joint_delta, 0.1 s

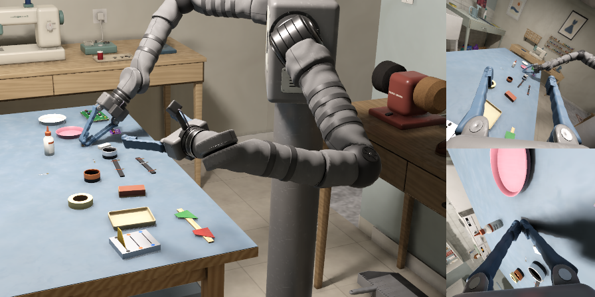R joints 95 26 -137 92 21 -24 -163, 666 -91 15, 60 38 -71, -59 -38 -71, 0. L joints -36 43 50 112 -67 78 -74, 380 437 253, 67 -74 -7, -69 -65 32, 124. Camera 171 1908 765, 3 -93 -36, -100 -3 2

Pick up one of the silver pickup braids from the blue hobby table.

R496513499510493495501500 L500500500500500499501500
